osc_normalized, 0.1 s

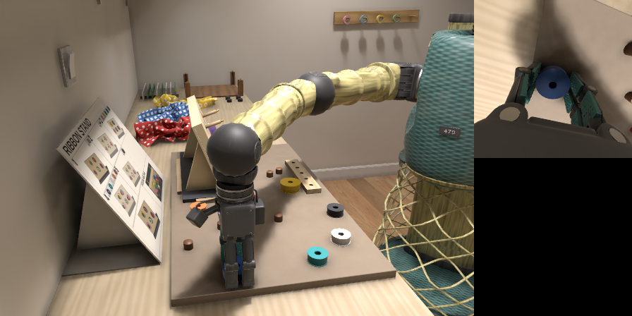R 1051 -144 818, -1 -1 -100, -64 -76 1, 54. Base. Camera 1474 235 1262, -70 -61 -37, -65 76 -2

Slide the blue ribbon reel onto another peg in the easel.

[0.000, 0.003, 0.003, 0.000, 0.000, 0.000, 0.21, 0.000, 0.000, 0.000]
